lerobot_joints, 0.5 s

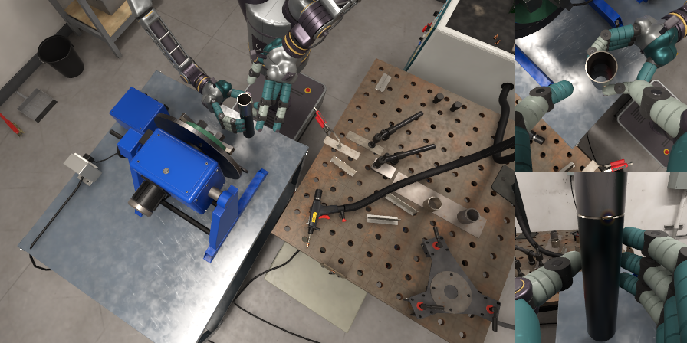R joints 24 65 18 116 83 54 -91, 589 169 1128, 17 98 -1, 98 -17 0, 48, tips 0 -39 232, 37 37 235, 0 37 235, -37 37 235. L joints -77 -20 -74 129 -26 36 60, 559 208 1324, 38 -39 -84, -71 -70 1, 80, tips 0 55 231, 37 -164 207, 0 -53 234, -37 -164 206. Torso joints 256. Camera 1091 591 2332, -25 -20 -95, -53 85 -4
{"right_j1.pos": 24.2, "right_j2.pos": 64.7, "right_j3.pos": 17.7, "right_j4.pos": 116.0, "right_j5.pos": 83.1, "right_j6.pos": 54.1, "right_j7.pos": -91.4, "right_grip.pos": 24, "right_thumb_x.pos": 0.0, "right_thumb_y.pos": -39.1, "right_thumb_z.pos": 231.7, "right_index_x.pos": 36.8, "right_index_y.pos": 37.0, "right_index_z.pos": 234.6, "right_middle_x.pos": 0.0, "right_middle_y.pos": 37.0, "right_middle_z.pos": 234.5, "right_ring_x.pos": -36.8, "right_ring_y.pos": 37.0, "right_ring_z.pos": 234.6, "left_j1.pos": -77.2, "left_j2.pos": -20.2, "left_j3.pos": -73.9, "left_j4.pos": 129.3, "left_j5.pos": -26.2, "left_j6.pos": 35.9, "left_j7.pos": 59.6, "left_grip.pos": 40, "left_thumb_x.pos": 0.0, "left_thumb_y.pos": 55.4, "left_thumb_z.pos": 231.4, "left_index_x.pos": 36.8, "left_index_y.pos": -164.0, "left_index_z.pos": 206.7, "left_middle_x.pos": 0.0, "left_middle_y.pos": -52.8, "left_middle_z.pos": 234.3, "left_ring_x.pos": -36.8, "left_ring_y.pos": -164.0, "left_ring_z.pos": 206.4, "t1.pos": 255.7}

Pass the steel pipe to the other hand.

{"right_j1.pos": 24.2, "right_j2.pos": 64.4, "right_j3.pos": 17.8, "right_j4.pos": 116.3, "right_j5.pos": 83.2, "right_j6.pos": 54.0, "right_j7.pos": -91.4, "right_grip.pos": 16, "right_thumb_x.pos": 0.0, "right_thumb_y.pos": -17.0, "right_thumb_z.pos": 224.7, "right_index_x.pos": 36.9, "right_index_y.pos": 25.1, "right_index_z.pos": 231.6, "right_middle_x.pos": 0.0, "right_middle_y.pos": 25.2, "right_middle_z.pos": 231.4, "right_ring_x.pos": -36.9, "right_ring_y.pos": 25.2, "right_ring_z.pos": 231.4, "left_j1.pos": -95.8, "left_j2.pos": -17.1, "left_j3.pos": -94.4, "left_j4.pos": 131.1, "left_j5.pos": -27.4, "left_j6.pos": 26.4, "left_j7.pos": 60.8, "left_grip.pos": 35, "left_thumb_x.pos": 0.0, "left_thumb_y.pos": 51.4, "left_thumb_z.pos": 231.5, "left_index_x.pos": 36.9, "left_index_y.pos": -163.6, "left_index_z.pos": 206.8, "left_middle_x.pos": 0.0, "left_middle_y.pos": -47.7, "left_middle_z.pos": 234.3, "left_ring_x.pos": -36.9, "left_ring_y.pos": -163.7, "left_ring_z.pos": 206.7, "t1.pos": 255.5}
